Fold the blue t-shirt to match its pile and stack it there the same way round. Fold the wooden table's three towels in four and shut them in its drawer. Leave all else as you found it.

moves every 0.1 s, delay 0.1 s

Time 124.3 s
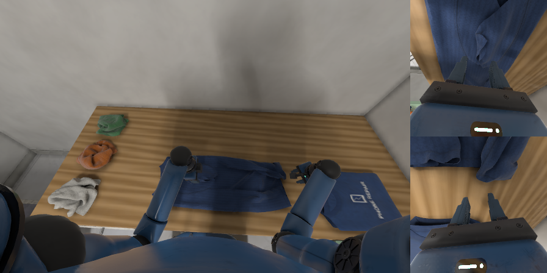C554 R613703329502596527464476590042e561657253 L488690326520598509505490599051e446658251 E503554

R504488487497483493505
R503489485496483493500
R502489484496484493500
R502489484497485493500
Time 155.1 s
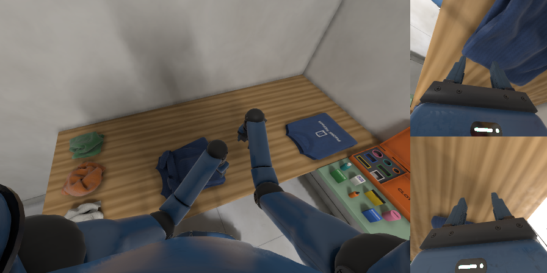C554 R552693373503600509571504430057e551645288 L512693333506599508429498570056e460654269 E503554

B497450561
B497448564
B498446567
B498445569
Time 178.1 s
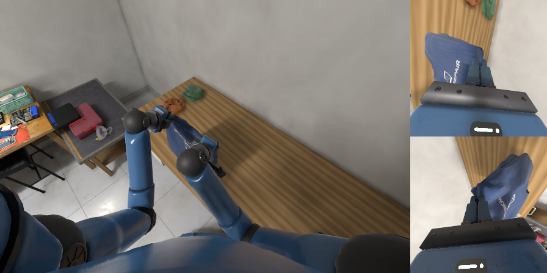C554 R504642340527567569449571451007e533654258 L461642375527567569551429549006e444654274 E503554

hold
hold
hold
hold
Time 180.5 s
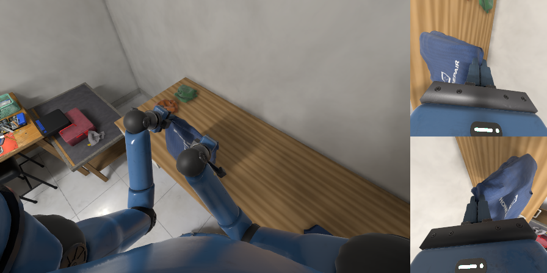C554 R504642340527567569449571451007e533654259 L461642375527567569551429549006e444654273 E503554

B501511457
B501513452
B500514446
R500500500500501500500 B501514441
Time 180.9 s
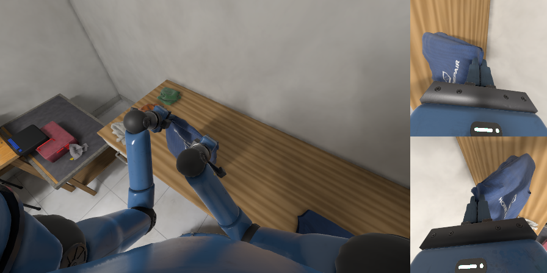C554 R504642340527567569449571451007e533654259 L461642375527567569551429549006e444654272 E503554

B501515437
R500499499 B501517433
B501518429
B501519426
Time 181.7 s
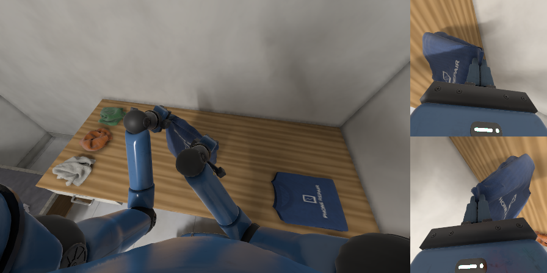C554 R504642340528567569449571452007e533654260 L461642375527567569551429549006e444654272 E503554

B502521417
B502520417
B502521416
B501521416
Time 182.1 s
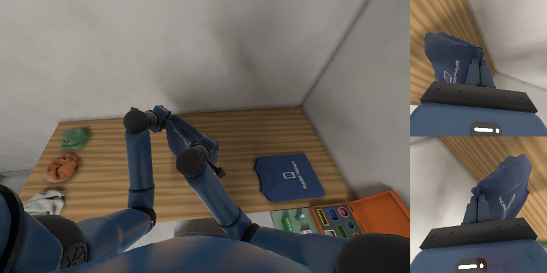C554 R504642340528567569449571452007e533654260 L461642375527567569551429549006e444654272 E503554

B501520418
B502520419
B502520422
B502519424
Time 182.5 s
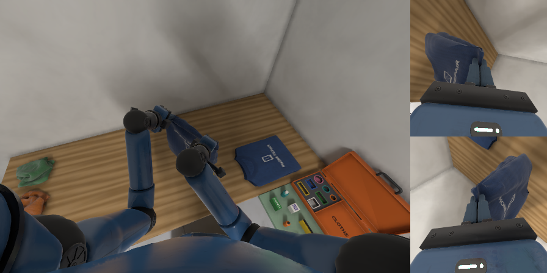C554 R504642340528567569449571452007e533654260 L461642375527567569551429549006e444654272 E503554

B501518427
B501517430
B501517433
B501516438
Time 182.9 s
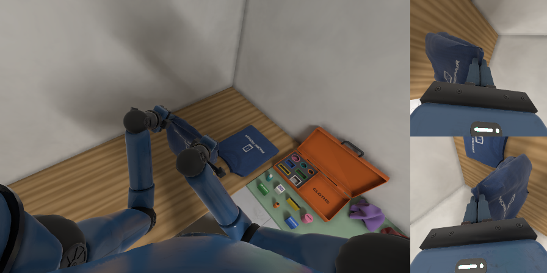C554 R504642340528567569449571452007e533654259 L461642375527567569551429549006e444654272 E503554

B501514442
B501513447
B501512452
B500511457
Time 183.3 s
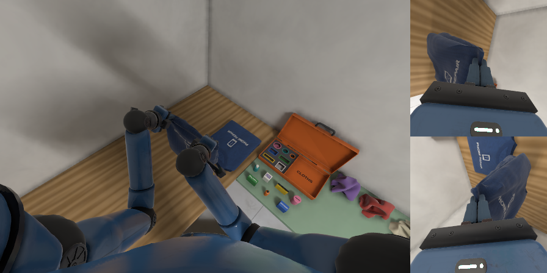C554 R504642340528567569449571452007e533654259 L461642375527567569551429549006e444654273 E503554

B500509463
B500508469
B500506475
B500505481
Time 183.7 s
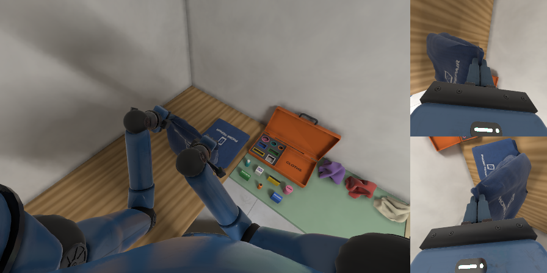C554 R504642340528567569449571452007e533654259 L461642375527567569551429549006e444654273 E503554

B500503488
B500501494
hold
hold
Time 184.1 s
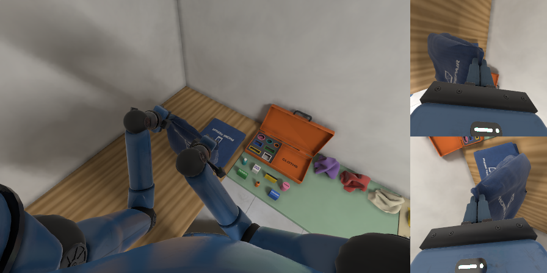C554 R504642340528567569449571452007e533654258 L461642375527567569551429549006e444654274 E503554

hold
hold
hold
hold
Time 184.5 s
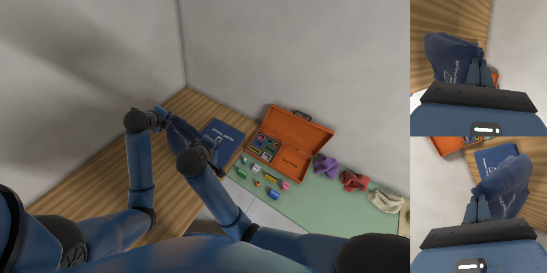C554 R504642340528567569449571452007e533654259 L461642375527567569551429549006e444654274 E503554

hold
hold
hold
hold
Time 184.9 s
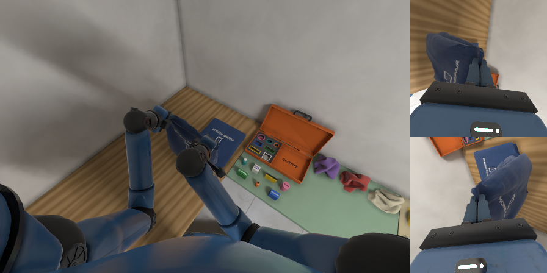C554 R504642340528567569449571452007e533654259 L461642375527567569551429549006e444654274 E503554

hold
hold
hold
hold
hold
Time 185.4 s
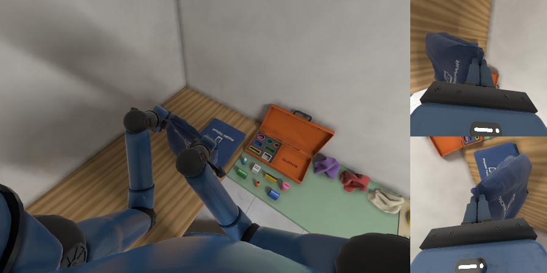C554 R504642340528567569449571452007e533654259 L461642375527567569551429549006e444654274 E503554

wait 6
R499505500499500500500 L499505500499500500500
R499512500497500500500 L498512500497500500500
R499517501496501500500 L497518501496500500500
R498520501495501500500 L497521501495501499500
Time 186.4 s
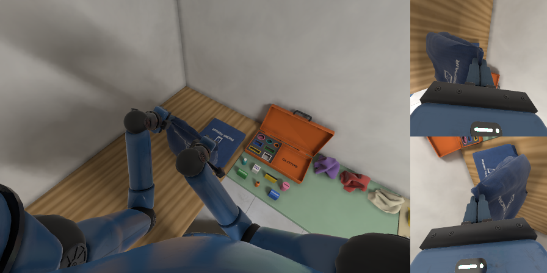C554 R504644340528568567449570450007e533655258 L460644375527569567551430550006e444654273 E503554

R498521501494500500500 L497521501494501499500
R498520502494500500500 L498519501494500500500
R500516503495501500500 L499515501495500500500
R503512504495501500500 L501512502495501501500
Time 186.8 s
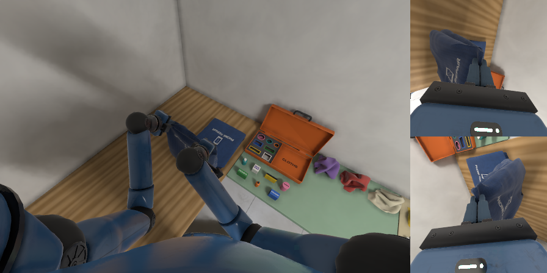C554 R503653341529574561449566444007e534655259 L459653376528574561551434556006e444654273 E503554

R507509508495501501500 L506509507495501501500
R511507513496501501500 L511507514496501501500
R514506517496500501500 L514505518496500501500
R515505520496500501500 L516505520496500500500
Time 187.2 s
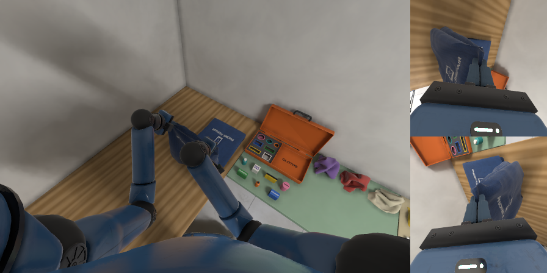C554 R506658345529578555448562441007e534654261 L461658379528578555552439560006e444653278 E503554

R515505519497501501500 L516505520497501500500
R514504518497501501500 L514504518497501501500
R513504517497500501500 L513503516498500501500
R513503516498500501500 L513503516498500501500
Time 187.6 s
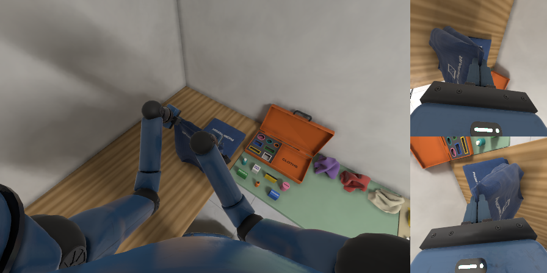C554 R512661353528581551447557438007e535653266 L468661388528581551553443563006e447649287 E503554

R514503516498500501500 L513503517498500501500
R514503516498500501500 L513503517498500501500
R513503517 L513504516498500501500
R512503516499500501500 L513504516498500501500
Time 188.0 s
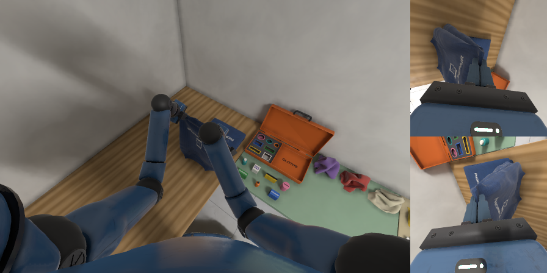C554 R519662361527583548446555436007e536652271 L474662395527583548553446565006e450645294 E503554

R512504515498500501500 L512504516499500501500
R512505515498500501500 L511504515499500501500
R512507514498500501500 L511506514498500501500
R511508513 L511508513
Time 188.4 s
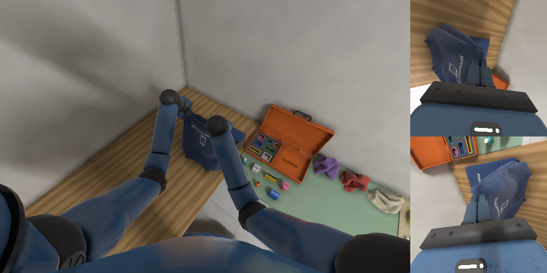C554 R524664368526585546446552434007e537650275 L479665402526585546554448566006e452640301 E503554

R511509514498501501500 L511510513499500501500
R511511513 L511511513498500501500
R510513513498500501500 L510512513
R510514513 L510513513498500500500
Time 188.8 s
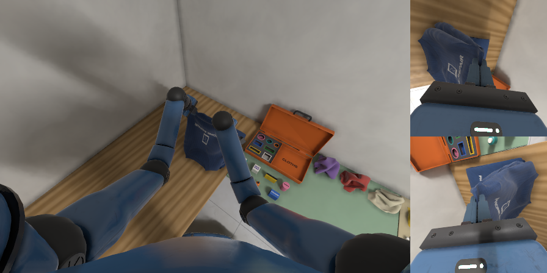C554 R529669374526586543445550433007e538649279 L484669409525587543555451568006e455635306 E503554

R510514512499500500500 L509515512
R509515511498500500500 L509515512499501501500
R509516510 L509516510499501501500
R508515509499500501500 L508514509499500500500
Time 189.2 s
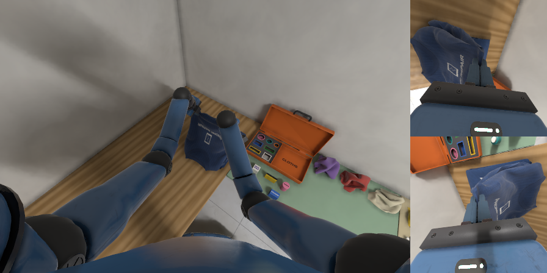C554 R533676380525588541445548432007e540647282 L489676414525588541555453568006e458630312 E503554

R506512507 L506512507499500500500
R504508505 L504508506499500500500
R501504502499500500500
L500500500
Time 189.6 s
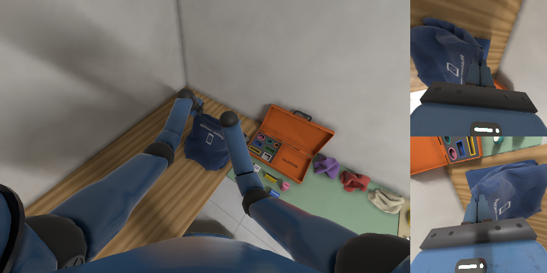C554 R536681383525588540445547431007e541647284 L491682418525589539556454569006e460624317 E503554

hold
hold
hold
hold
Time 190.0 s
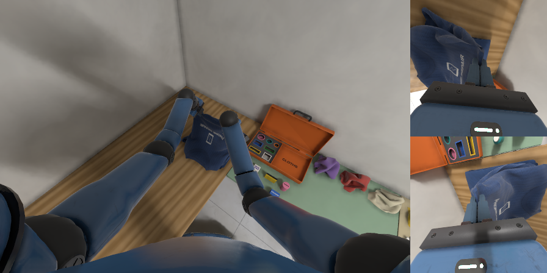C554 R536682383525589539445546431007e541646284 L492682418525589539555454569006e460623317 E503554

hold
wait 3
B502499500
L501500500 B508495500
L501500500 B515490500
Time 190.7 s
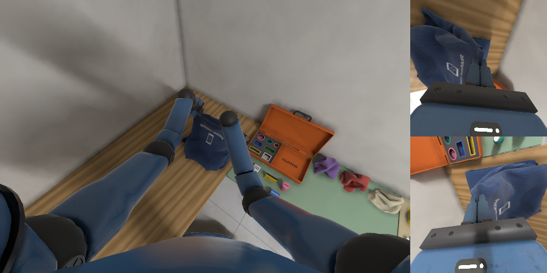C554 R536681384525588540445546431007e541646285 L492682418525588540555454569006e460624317 E503554

B521486500
B523485499
B521486499
B515490500
